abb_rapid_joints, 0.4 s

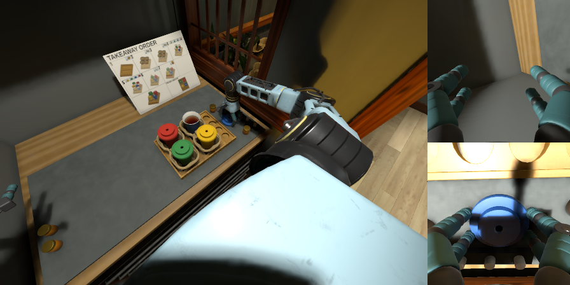R joints 14 64 -22 82 66 -80 8, 426 -493 874, 0 0 -100, 100 -10 0, 72, tips 19 -43 131, 19 45 131, -19 45 131, -19 -44 131. L joints 4 28 3 125 35 -53 -11, 573 246 1129, 91 -28 -30, -23 26 -94, 83, tips 19 50 131, 19 -49 131, -19 -50 131, -19 50 131. Torso joints 789. Base. Head -45 57. Camera 102 -50 1475, 38 -39 -84, -71 -71 0
T_ROB_R: MoveAbsJ [13.8,64.2,-22.2,82.0,65.7,-80.4,7.9], vmax, fine, tool0;
T_ROB_R: g_MoveTo 71.7;
T_ROB_R: Set_thumb [18.9,-43.3,131.0];
T_ROB_R: Set_index [18.6,44.5,131.1];
T_ROB_R: Set_middle [-18.6,44.9,131.2];
T_ROB_R: Set_ring [-18.6,-44.0,131.4];
T_ROB_L: MoveAbsJ [4.2,27.9,2.9,124.9,35.2,-53.2,-11.1], vmax, fine, tool0;
T_ROB_L: g_MoveTo 83.1;
T_ROB_L: Set_thumb [18.6,50.2,130.7];
T_ROB_L: Set_index [18.6,-49.2,130.9];
T_ROB_L: Set_middle [-18.6,-50.0,130.7];
T_ROB_L: Set_ring [-18.6,49.7,131.1];
Set_torso [788.5];
Set_base [0.0,0.0,0.0];
Set_head [-45.0,56.9];

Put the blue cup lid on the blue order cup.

T_ROB_R: MoveAbsJ [15.2,69.2,-18.8,88.8,69.9,-87.3,11.1], vmax, fine, tool0;
T_ROB_R: g_MoveTo 56.9;
T_ROB_R: Set_thumb [18.6,-33.8,130.9];
T_ROB_R: Set_index [18.6,29.7,130.9];
T_ROB_R: Set_middle [-18.6,30.1,131.0];
T_ROB_R: Set_ring [-18.6,-32.3,131.3];
T_ROB_L: MoveAbsJ [4.1,28.0,3.0,124.9,35.3,-53.2,-11.1], vmax, fine, tool0;
T_ROB_L: Set_thumb [18.6,50.7,130.7];
T_ROB_L: Set_ring [-18.6,49.8,131.0];
Set_head [-44.9,56.9];
